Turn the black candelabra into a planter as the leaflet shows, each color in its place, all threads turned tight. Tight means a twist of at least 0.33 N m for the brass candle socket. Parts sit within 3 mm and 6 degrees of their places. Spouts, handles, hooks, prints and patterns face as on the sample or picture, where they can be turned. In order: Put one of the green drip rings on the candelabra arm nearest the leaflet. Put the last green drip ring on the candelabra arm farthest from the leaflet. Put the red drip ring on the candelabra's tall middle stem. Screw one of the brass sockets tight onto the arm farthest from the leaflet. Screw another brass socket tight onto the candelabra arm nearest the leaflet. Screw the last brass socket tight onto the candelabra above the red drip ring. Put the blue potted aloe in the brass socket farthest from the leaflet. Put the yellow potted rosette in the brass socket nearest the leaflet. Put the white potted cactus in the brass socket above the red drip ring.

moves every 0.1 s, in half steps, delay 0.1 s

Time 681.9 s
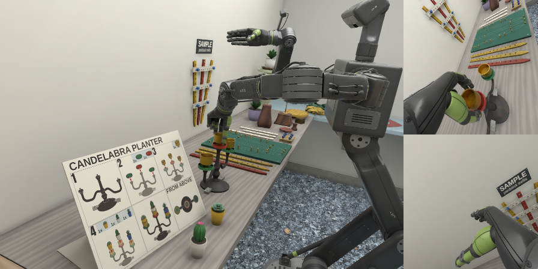C517 R537491597420524445441487580096t515488623i521606624m504606625r487607622l472604602e606543647 L524583528500600499527499404055t515488624i524418625m506418625r490460564l478460558e562518439

L500494500500436500500r500500502
L500498502500436500500l501501501
L500500502500428502500
L498498500500420502500
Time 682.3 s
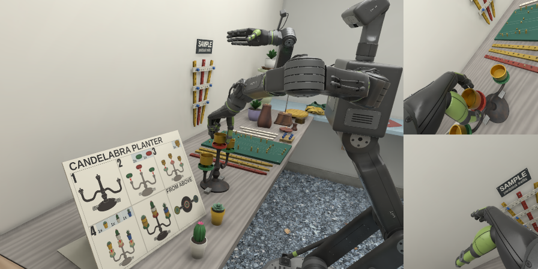C517 R537491597420524445441487580096t515488623i521606624m504606625r487607622l472604602e606543647 L524583529501600500568499427055t515488624i524418625m506418625r490460566l479461559e562513439

L498496500500414502500e473504542
L498496500498402502500
L500496500498390500500e457500585
L500498500498386500500
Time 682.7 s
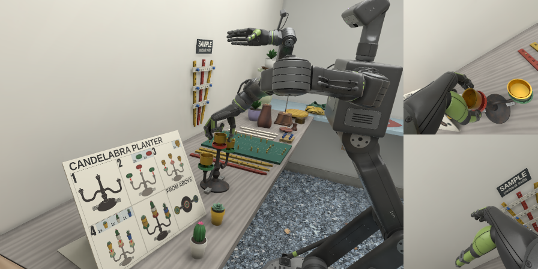C517 R537491597420524445441487580096t515488623i521606624m504606625r487607622l472604602e606543647 L524583529500600500599500486055t515488624i524418625m506418625r490460566l479461560e557514447

L500498500498394500500t500495500i500505500m500505500
L502498500498412500500e476512580
L504498497498436500500t500495500i500505500m500505500
L504498497498468500500t500496500i500505500m500505500
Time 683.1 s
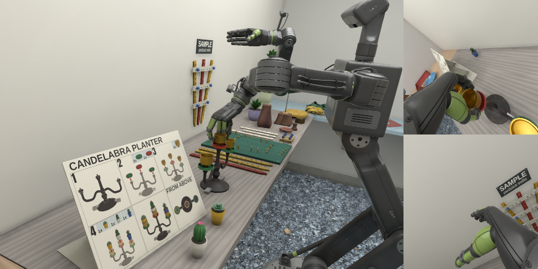C517 R537491598420524445441487580096t515488623i521606624m504606625r487607622l472604602e606543647 L523583529500600500584500554047t515485624i524422625m506422625r490460566l479461560e550516465

Lt500496500m500505500
Lt500501500i500504500m500505500
Li500504500m500499500
Lt500497499i499501500m500502499
Lt501485498i499504499m500506498r500500498l500500498
L504498499502528500500t502476495i499509498m500511497r500500497
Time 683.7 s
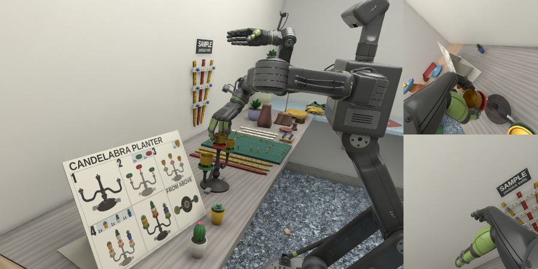C517 R537491597420524445441487580096t515488623i521606624m504606625r487607622l472604602e606543647 L523583528500600500579500561043t515484624i524427625m506425625r490460566l479461560e549517469

L502498500502562500500t502474494i499512497m500513496l501500497e513488449
L502498500502588500500i499514497m500514496r500500497
L502500500500604500500t501475494r500500497l501499497e530488413
L502500500500612498500
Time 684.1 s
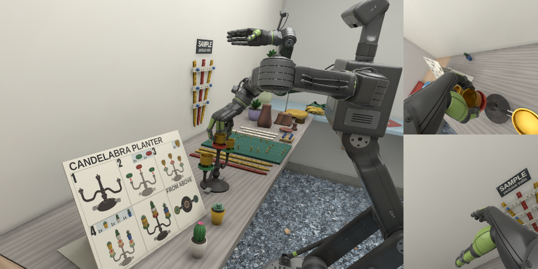C517 R538491598420524445441487580096t515488623i521606624m504606625r487607622l472604602e606543647 L523583529500600500597500526039t516481624i524428625m506426625r491460563l479461557e552515459

L504500499502612498500i498512498r500500497l500500498e541496417
L504500499502600500500l500500498e537486436
L504500499502586500500r499500497l500500498
L504500501502576498500
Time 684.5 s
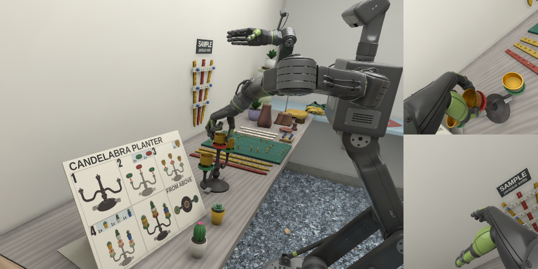C517 R537490597420524445441487580096t515488623i521606624m504606625r487607622l472604602e606543647 L524583529500600499586500449039t515482624i524429625m507427625r491460560l479460554e559513443

L504500501502570498500e508488490
L504500499502564500500r500499498l500499499
L504500499500562500500
L504500499500564500500t502480496i499508498m499509498l500499499e494540501
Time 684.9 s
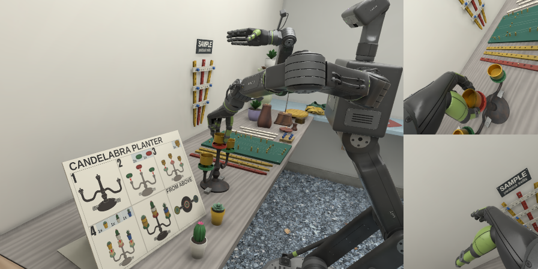C517 R537491597420524445441487580096t515488623i521606624m504606625r487607622l472604602e606543647 L524583528500600500549500413039t515482624i524429625m507427625r490460558l479460552e562510439

L504500499500570500500t502479496i499509498m499510498r500498499l500499499e491568504
Re500500500 L506498499500576500500t502476494i499510497m499511497e487574515
L506498499500584500500t501473493i499512497m500512496
L504498499502596500500t501475493i499511497r499499499
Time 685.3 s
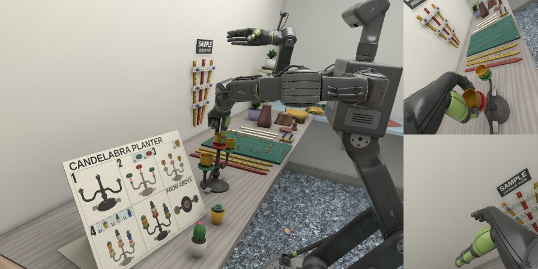C517 R537491597420524445441487580096t515488623i521606624m504606625r487607622l472604602e606543647 L524583528500600500501500400039t515482624i524428625m506427625r490458556l478458551e561522440

L504498499502608500500t501476494
L504498499502614500500t501474493
L504498499500610500500e459502605
L504496499500600500500e470488597
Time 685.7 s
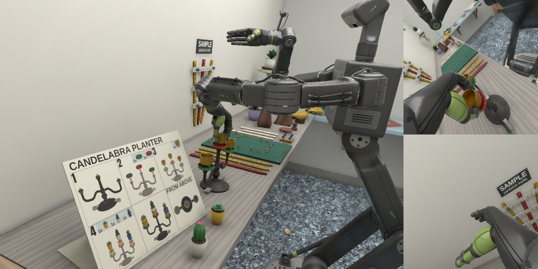C517 R537491597420524445441487580096t515488623i521606624m504606625r487607622l472604602e606543647 L524583528500600501432500426039t515482624i524429625m506427625r490457556l478458551e553528455

L504496499500580500500
L504496501500546500500
hold
hold
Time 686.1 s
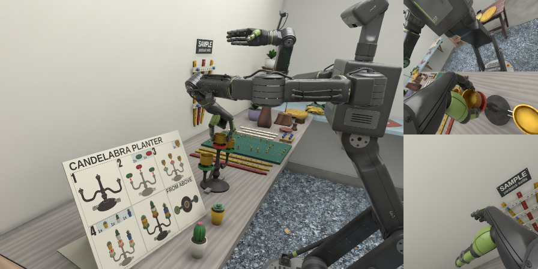C517 R537491597420524445441487580096t515488623i521606624m504606625r487607622l472604602e606543647 L524583527501600501403501474039t515482624i524429625m506427625r489457556l478458551e549527469

L504496501
L504498499500500500500
hold
hold
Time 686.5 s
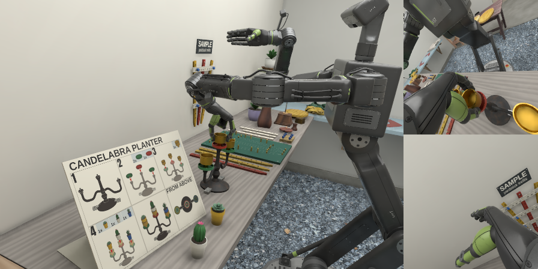C517 R537491597420524445441487580096t515488623i521606624m504606625r487607622l472604602e606543647 L524583527501600501403501475039t515482624i524429625m506427625r489457556l478458551e549527470

hold
L504496501498498500500t501480496i499508499m500509498
L505496503496494503500t500493499i500503499m500503499
L505496503498486502500t500501500i500499500m500499500
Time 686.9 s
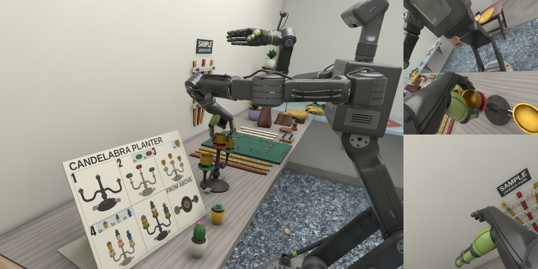C517 R537491597420524445441487580096t515488623i521606624m504606625r487607622l472604602e606543647 L524583527501600501403501474039t515482624i524429625m506427625r489457556l478458551e549527469

L502496502498476500500t500503500i500497500m500497500
L502498502498456500500t500504500i500494500m500494500
L502500500498434502500t500505500i500490500m500492500r500501504l500502504
L502500498498412502500i500492500r500501503l500501503e527496418
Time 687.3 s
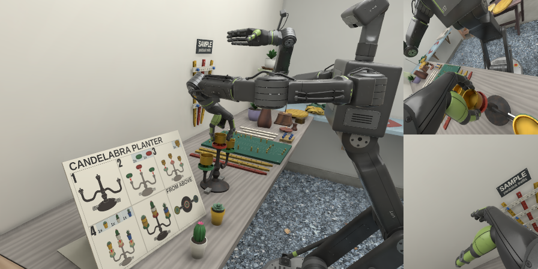C517 R537491598420524445441487580096t515488623i521606624m504606625r487607622l472604602e606543647 L524583528500600500413500451048t515487624i524425625m506423625r489457556l478458551e550527465

L500498498500396500500t500501500r500502507l501502506
L500498500500390500500r500501503l501501504
L500500500498392502500l500500503e538480424
L500498502498404502500r500500502l500500502e530462443
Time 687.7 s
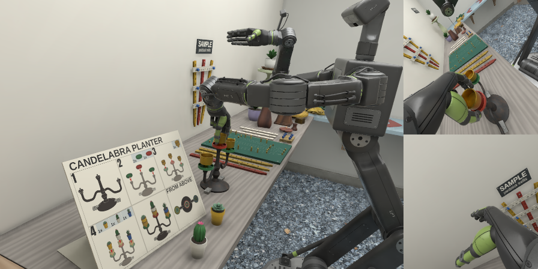C517 R537491597420524445441487580096t515488623i521606624m504606625r487607622l472604602e606543648 L524584528501600499470499405056t515489624i524418625m506418625r490459562l478461557e557527447

L500498502500418502500t500499500
L502498502500426502500
L500498500500430502500r500500502l501500501e510468488
L500498500500432500500r500500502l501500501
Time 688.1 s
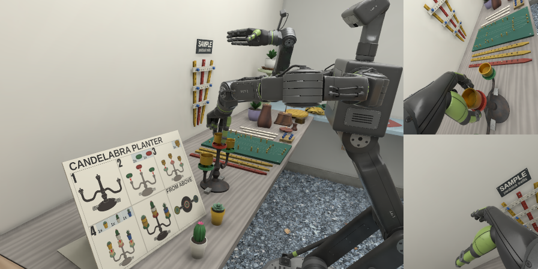C517 R537491597420524445441487580096t515488623i521606624m504606625r487607622l472604602e606543647 L524583528500600499529499404055t515489624i524418625m506418625r490459564l478461558e562520438

L502498502500434500500e499476504
L502498502500432500500r500500501
L500498500500424500500
L498496498500418502500
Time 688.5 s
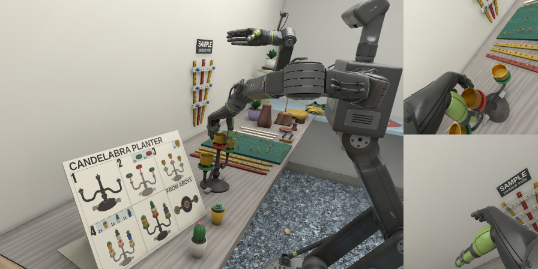C517 R537491597420524445441487580096t515488623i521606624m504606625r487607622l472604602e606543647 L524583528501600500571499430055t515488624i524418625m506418625r490459565l479461559e562515438

L498496498498408502500
L498496500498396502500e459504573
L500498500498388502500
L502498500498388500500t500499500i500501500m500501500e459506597
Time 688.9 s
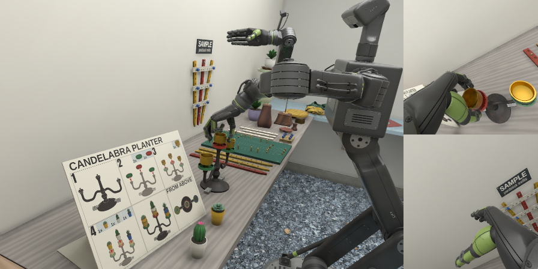C517 R537491597420524445441487580096t515488623i521606624m504606625r487607622l472604602e606543647 L523583528500600500600500492055t515488624i524418625m506418625r490459565l479461559e556516448

L504498499498400500500t500495500i500505500m500505500
L504496499498418500500
L504498497498446500500t500495500i500505500m500505500
L504498497500476500500t500501500i500505500m500505500
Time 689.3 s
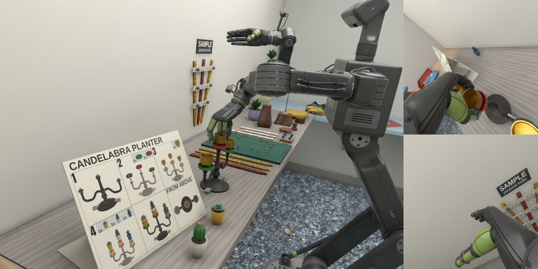C517 R537491598420524445441487580096t515488623i521606624m504606625r487607622l472604602e606543647 L523583528500600500583500556047t514485624i524422625m506423625r490459566l479461559e550519465

Lt501501500m500505500
Li500504500m500505500
Li500504500m500505500
Li500504500m501500500
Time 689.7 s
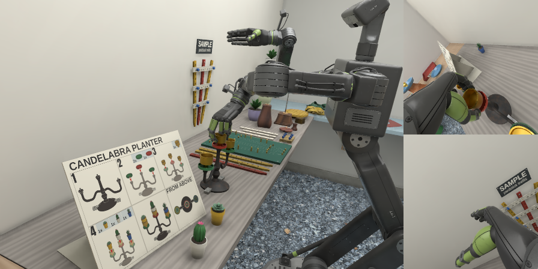C517 R537491597420524445441487580096t515488623i521606624m504606625r487607622l472604602e606543647 L523583528500600500579500561043t515486624i524427625m506428625r490459566l479461559e549520467

Lt500493500i499501500m500502499
L502500500t501483498i499505499m500507498r500500498l500500498
Lt502474495i498510498m499512496r500500497
L502500498t502474494i499512497m499512496l501500497
Lt503473494i499514497m500514496r500500497
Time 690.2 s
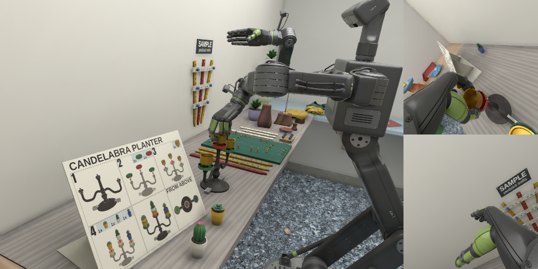C517 R538491598420524445441487580096t515488623i521606624m504606625r487607622l472604602e606543647 L523583528500600500579500561039t514483624i524428625m506429625r490460563l478461558e549520467

Lr500500497l501499498
L502498498500508500500l501500498
L502500500500538500500r500499497l500500498e507488472
L500500500500570500500
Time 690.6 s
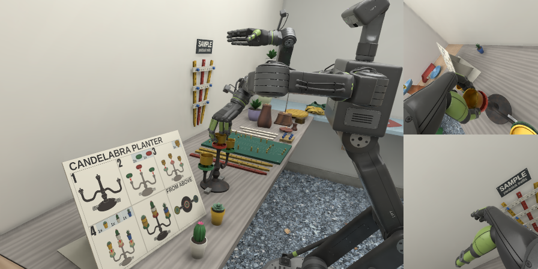C517 R537491598420524445441487580096t515488623i521606624m504606625r487607622l472604602e606543647 L523583528500600500583500556039t515483624i524429625m507430625r490460560l479460555e549520467

L502500500502594498500r500499497l500500498
L502502502502608498500e534490412
L502502502502612500500
L504502501502610500500r500499498l500499498
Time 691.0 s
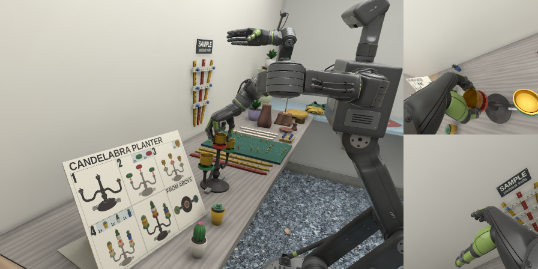C517 R537490597420524445441487580096t515488623i521606624m504606625r487607622l472604602e606543647 L523583528500600500599500489039t515483624i524429625m507430625r490459558l479460553e554517452

L506502501502598500500e534482445
L508502500500584498500
L508502500500576498500
L508502500502570498500r499499500l500499500
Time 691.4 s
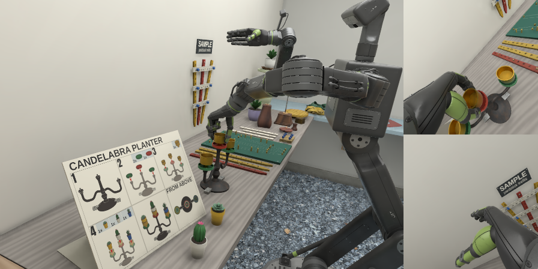C517 R537491597420524445441487580096t515488623i521606624m504606625r487607622l472604602e606543647 L523583528500600499570499429039t515483624i524429625m507429625r490458556l478459551e561513440

L508502499502566498500
L508502499502564498500
L508502499500566498500
L509502496500572498500
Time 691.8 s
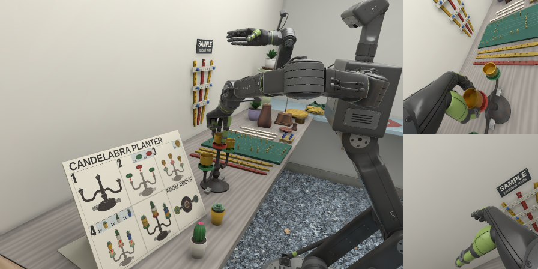C517 R537491597420524445441487580096t515488623i521606624m504606625r487607622l472604602e606543647 L523583528499600500529500404039t515483624i524429625m507429625r489457556l478458551e562514438

L509500496502578498500
L509500496502590498500
L509500494500602498500
L507500495500612498500
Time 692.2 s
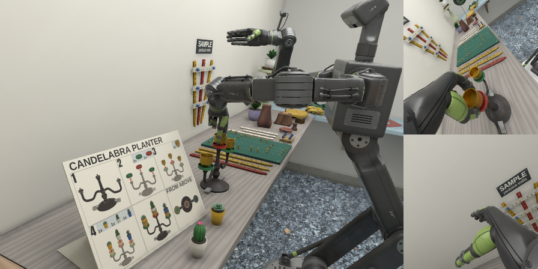C517 R537491598420524445441487580096t515488623i521606624m504606625r487607622l472604602e606543647 L524583528499600500470500405039t514483624i524428625m507429626r489457556l478458551e558522443

L507500495500614498500e460514599
L507498495500606498500e466504600
L505498493500596498500e471500597
L505498493498568498500
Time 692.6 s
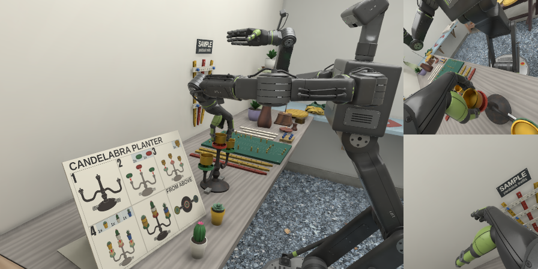C517 R537491598420524445441487580096t515488623i521606624m504606625r487607622l472604602e606543647 L524584528499600501411500454039t513483624i524429625m507429626r489457556l478458551e551525462

L505498495498530498500t505474494m499514495
hold
hold
L502498498500500500500
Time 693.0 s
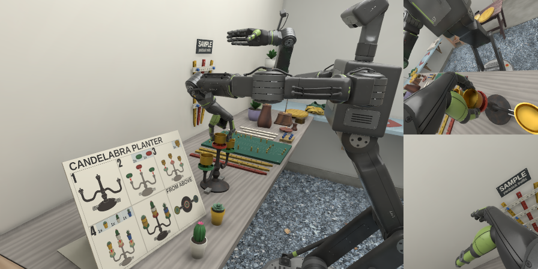C517 R537491598420524445441487580096t515488623i521606624m504606625r487607622l472604602e606543647 L524584528500600501403500475039t514483624i524429625m506429625r489457556l478458551e549525470

hold
hold
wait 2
L502498498500500500500
hold
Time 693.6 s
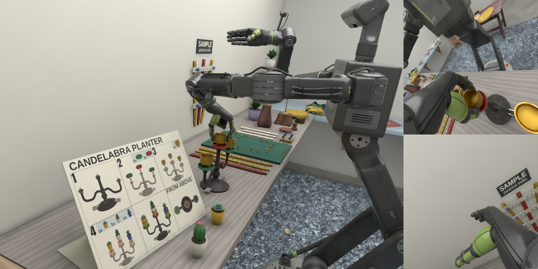C517 R537491598420524445441487580096t515488623i521606624m504606625r487607622l472604602e606543647 L524584528500600501403500475039t515483624i524429625m506429625r489457556l478458551e549525470

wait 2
L503498495500496500500t503482497i498509498m500509497
L503498493498492500500t501496500i500502500m500502500
L503498493498488498500t500502500i500498500m500499500
L501498496500478498500t501503500i501496500m500497500
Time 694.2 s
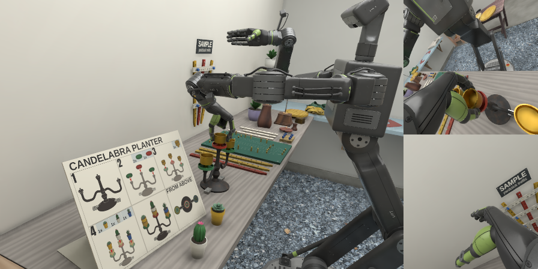C517 R537491598420524445441487580096t515488623i521606624m504606625r487607622l472604602e606543647 L524584528500600500404500472041t514484625i524428626m506428626r489457556l478458551e549525469

L501500496500456500500t501506500i500492500m500492500r500500501l500500501
L504498497500434502500t502507500i500491500m500489500r501502503l501502503
L504498499500412500500t501503500i499494500m500491499r500502506l501502503e526494420
L502498502500396500500t501500500m500497500r500501504l501503504
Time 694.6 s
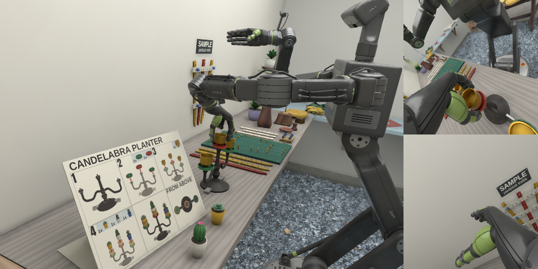C517 R537491597420524445441487580096t515488623i521606624m504606625r487607622l472604602e606543647 L524584528500600500422499438056t515490625i524419626m506419626r490458558l478460553e551526461

L500498502500390500500t500498500r500500503l501501505
L502500502500394500500t500498500m500501500r500500502e535478426
L503498504500408502500r500500502e529460450
L503498504500422502500r500500502
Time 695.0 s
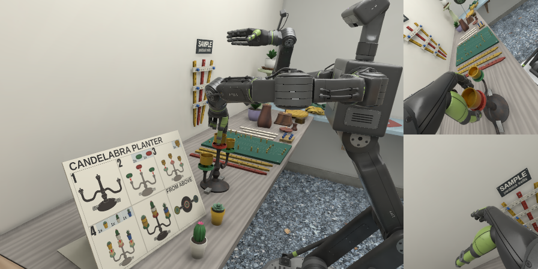C517 R537491597420524445441487580096t515488623i521606624m504606625r487607622l472604602e606543648 L524584528500600499488499401055t515489625i524418626m506418626r490459563l479461558e558522444

L500498502500428500500r500500502l500500501
L498500502500432500500r500500502e509462492
L500498502500436500500e504472499
L502496502500436500500r500501501e500496502
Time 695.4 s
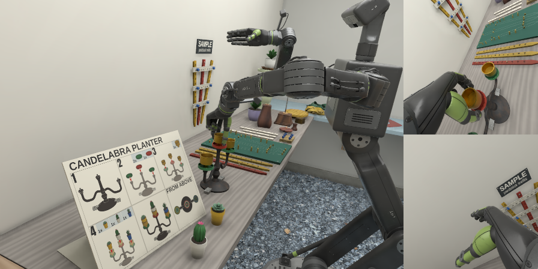C517 R537491597420524445441487580096t515488623i521606624m504606625r487607622l472604602e606543647 L524584528500600500538500408055t515489625i524418626m506418625r490459565l479461559e562514439

L500498500498434500500r500501501
L498498498498428500500
L498496500500422502500
L498496500500416502500
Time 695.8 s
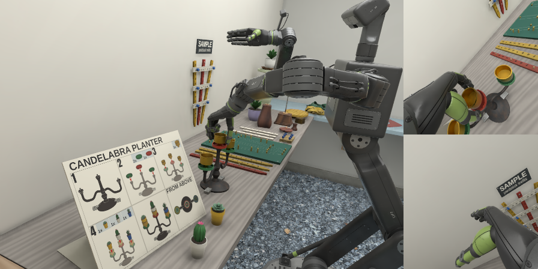C517 R537491597420524445441487580096t515488623i521606624m504606625r487607622l472604602e606543647 L524584528501600499578499437055t515489625i524418626m506418625r490460566l479461559e561514440

L500498500498404502500
L500498500498392502500
L500496500498388502500e457504598
L502498498498392500500t500495500i500505500m500505500
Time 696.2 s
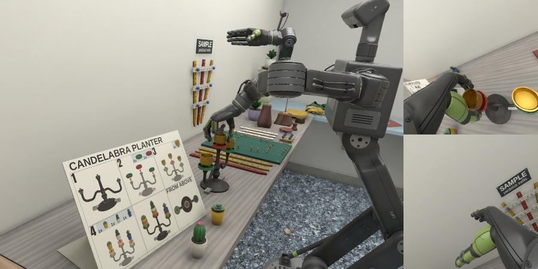C517 R537491597420524445441487580096t515488623i521606624m504606625r487607622l472604602e606543647 L523584528500600500600500505055t515489625i524418626m506418625r490460566l479461559e555516451

L502498498498410500500
L504500497498434500500t500501500i500505500m500505500
L504498497500464500500t500502500i500505500m501505500e493500530
Li500505500m501505500
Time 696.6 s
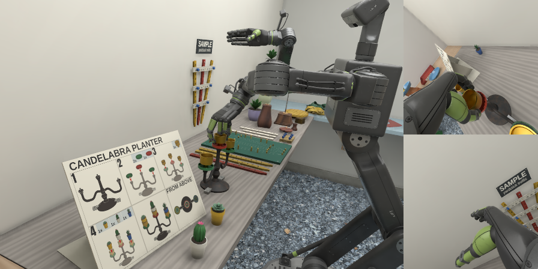C517 R537491598420524445441487580096t515488623i521606624m504606625r487607622l472604602e606543647 L523584528499600500580500560049t515487625i524423626m506423625r490460566l479461559e549519467

Li500506500m500505500
Li500506500m500505500
Li500503500m500505500
Li500500499m500502500
L502498502500510500500t501488499i499506499m500504499r500500499
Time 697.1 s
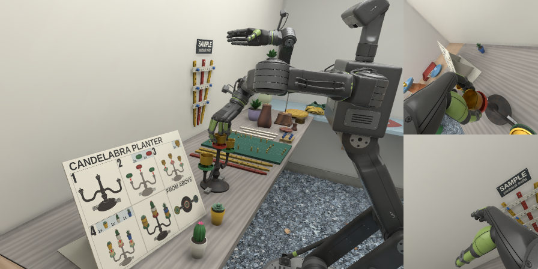C517 R537491597420524445441487580096t515488623i521606624m504606625r487607622l472604602e606543647 L523584528500600500579500561044t515488625i524429626m506429626r490460566l479461559e549518468

L502498502500542500500t502472495i498514497m499511496r500500497l501499498
L502498502500574498500t503459488i498521494m499519492
L502500502502596498500t504458486i498522492m499520491r500500497l501500497e526488420
L502500502502608500500t503465490i498521494m500519493r500500497l501500497
